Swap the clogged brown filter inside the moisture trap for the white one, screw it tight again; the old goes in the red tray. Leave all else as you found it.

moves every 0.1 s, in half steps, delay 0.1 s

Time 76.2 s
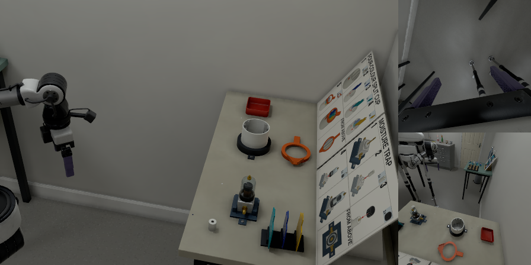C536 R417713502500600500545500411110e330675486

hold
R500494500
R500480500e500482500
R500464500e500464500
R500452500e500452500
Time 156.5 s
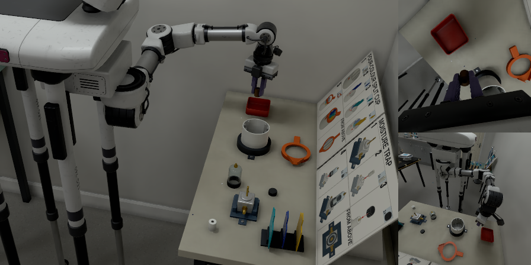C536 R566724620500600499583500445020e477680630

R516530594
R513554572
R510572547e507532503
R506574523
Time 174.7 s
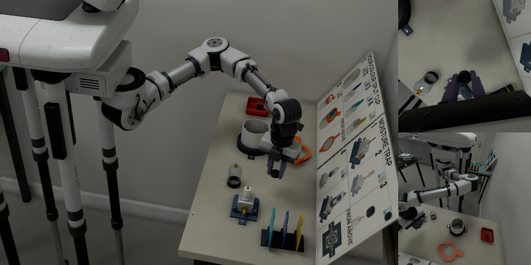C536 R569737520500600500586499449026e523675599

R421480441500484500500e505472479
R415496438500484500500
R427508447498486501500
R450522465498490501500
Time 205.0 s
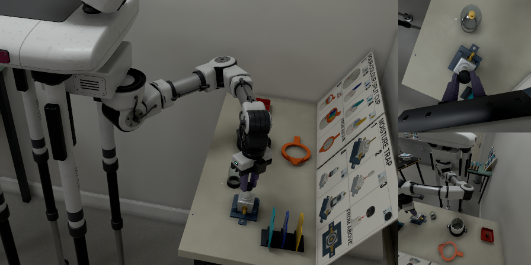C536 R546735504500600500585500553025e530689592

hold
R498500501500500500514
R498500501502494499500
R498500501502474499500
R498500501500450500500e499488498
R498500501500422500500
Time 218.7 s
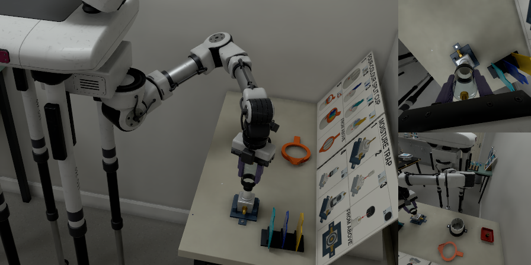C536 R545726504500600500586500449041e526668592

R500518500
R500534500
R500546500
R502546499499502498500
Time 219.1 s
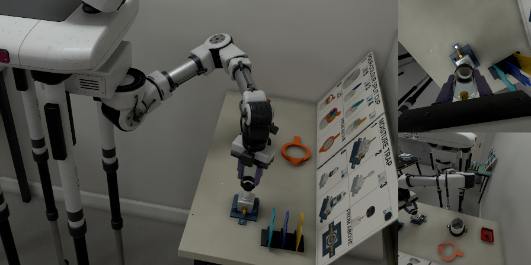C536 R545728504500600500586500449041e526670592

R502540499
R500532500
R500524500e502504499
R499516498
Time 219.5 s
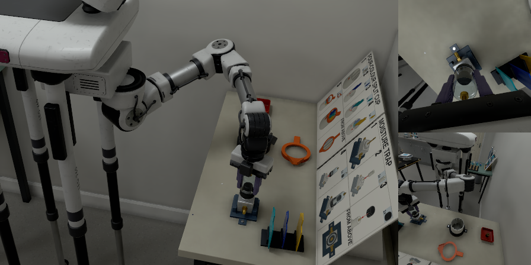C536 R545738504500600500585500448041e527675592

R500508500
hold
hold
R499506498500522500500
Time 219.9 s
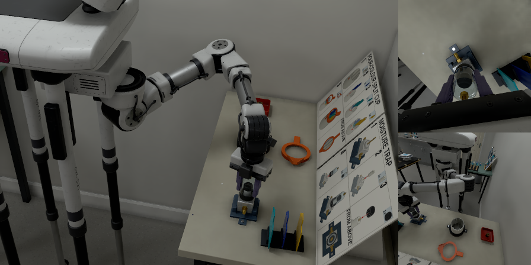C536 R545739504500600500585500448041e528674592

R499504498500550500500
R500504500500580500500
R500504500501602502500e506524501
R500504500501614502500
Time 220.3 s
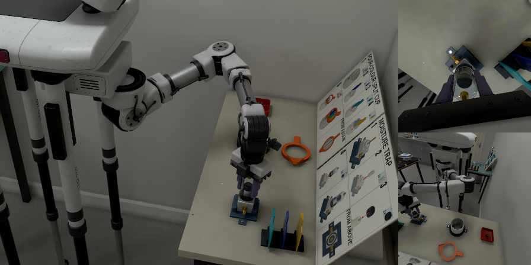C536 R545739504500600500565500424041e528677593

R500504500501618502500e504522502
R500504500501618502500
R500504500501616502500e504522499
R500504500501616502500
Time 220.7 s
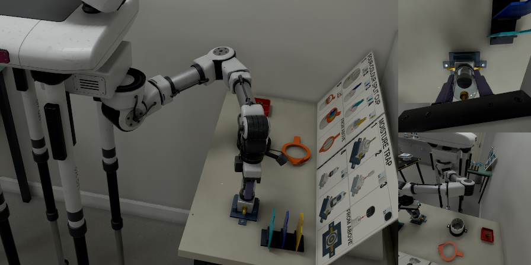C536 R545739504501600499488500401041e529682593

R500504500502618503500e506522495
R500504500502618503500
R500504500501618502500e503516498
R500504500501616502500
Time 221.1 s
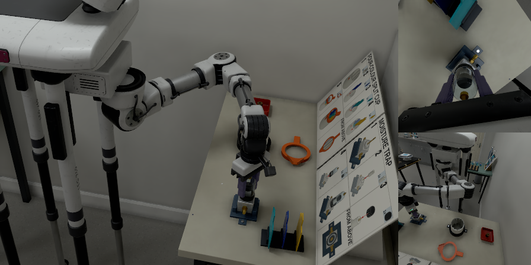C536 R545739504501600499425500433041e529687593

R500504500501616502500
R500504500503618500500e506516491
R499504498503618500500
R499504498503618500500e504508495
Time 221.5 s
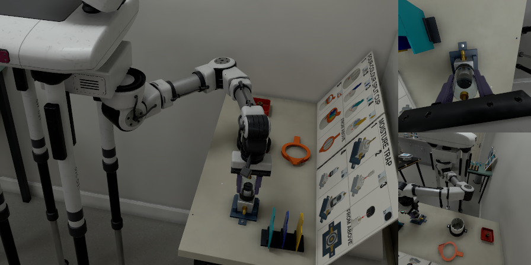C536 R546739504501600499402501520041e530691593

R499504498503618500500
R499504498503618500500
R499504498503616500500e506512491
R499504498503616500500
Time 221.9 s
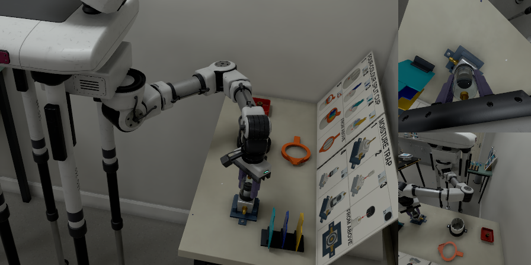C536 R546739504500600499449501586041e530694593

R499502498503618500500e505508494
R497500500503618500500e502496496
R497500500503614500500e500470497
R497498500503594500500e500470497
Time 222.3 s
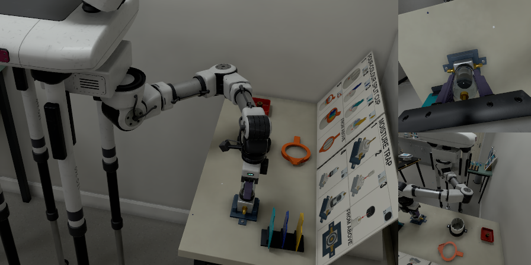C536 R546739504500600499529501596041e530695592

R497498500503570500500
R497498500503538500500
R497498500502516499500
hold
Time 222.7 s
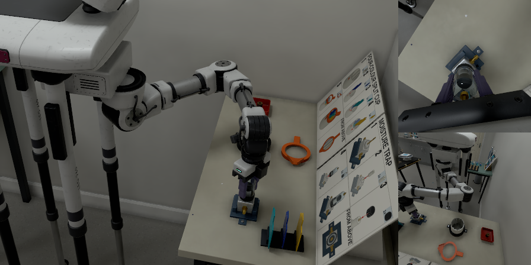C536 R546739504500600499572500569041e530693592

hold
R498498501502498499514
R498498501503494500500
R498498501502476499500
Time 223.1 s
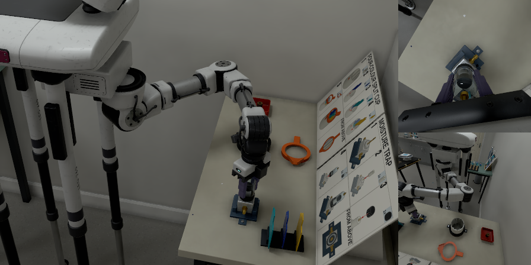C536 R546739504500600499573500568041e530693592

R498498501502452499500e500486497
R498500501502420499500
R500500500500398500500e499482498
R500502500500386500500
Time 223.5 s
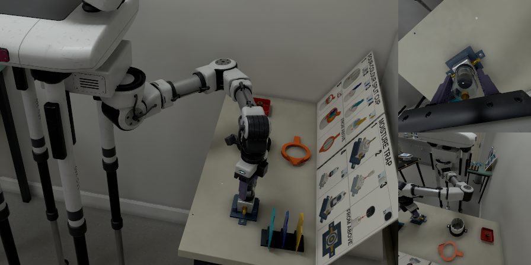C536 R546739504500600500547500588055e530691592

R500500500500384500500e497480502
R500500500500384500500
R500498500502384499500e499480498
R500500500502384499500e499480498
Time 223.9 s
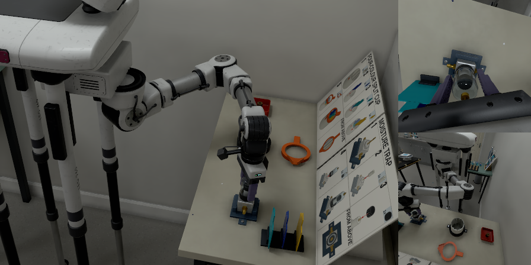C536 R545739504500600500468500595055e530688593

R500500500500386500500e495476504
R498500501499386498500
R500498500500384497500e496476501
R500500500500384500500
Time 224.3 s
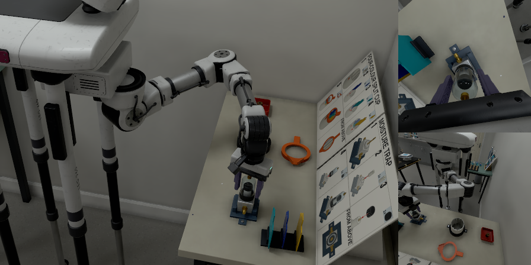C536 R545739504500600500408500540055e529683593

R500500500500384500500e496476498
R501502502500384500500
R500500500500386500500e494472499
R500500500500386500500
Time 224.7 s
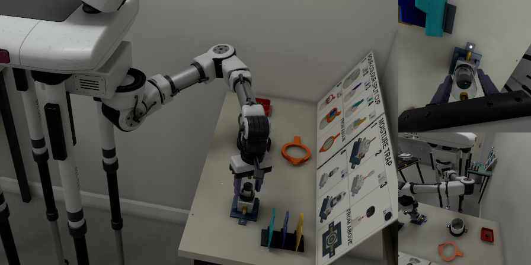C536 R545739504500600500409500459055e528678593

R500500500502384499500e495468496
R500500500502384499500
R500500500499384498500e492468496
R500500500499384498500
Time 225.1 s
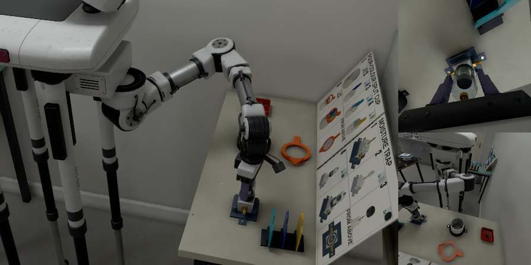C536 R545739504500600501468501405055e527673592

R500500500500386500500e491466494
R500500500500386500500e499498498
R500500500499388498460
R500500500499408498460
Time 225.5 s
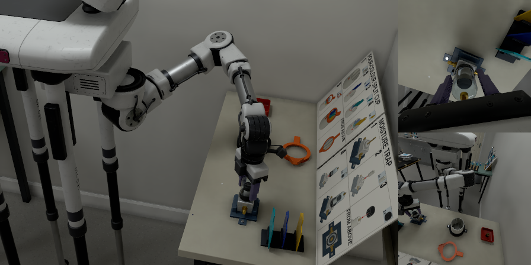C536 R545739504500600500548500412055e526668591

R500498500500436500460
R500500500500486500500
R500500500500534500460
R498502501500578500490
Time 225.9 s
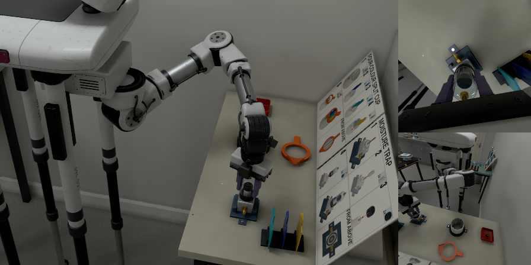C536 R546739504500600500582500442041e526667591

R498502501500604500490e507526503
R500502500501614502490
R500502500501616502500
R500502500501616502500e508532501
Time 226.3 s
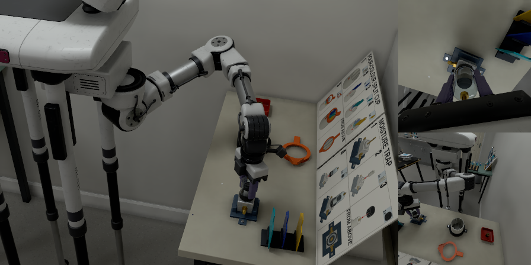C536 R545739504500600500529500404041e527672592

R500502500501616502500
R500502500501616502500e506522501
R500502500501616502500
R500502500501616502500e504520499
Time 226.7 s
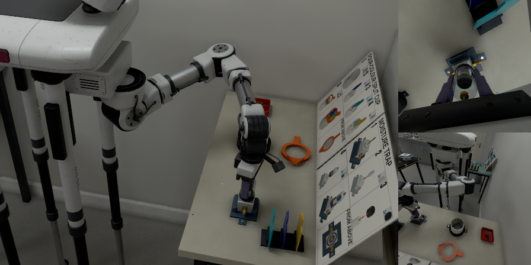C536 R546739504501600499449500414041e528679593

R500502500501616502500
R499502498501616502500
R499502498501616502500e507520493
R499502498501616502500
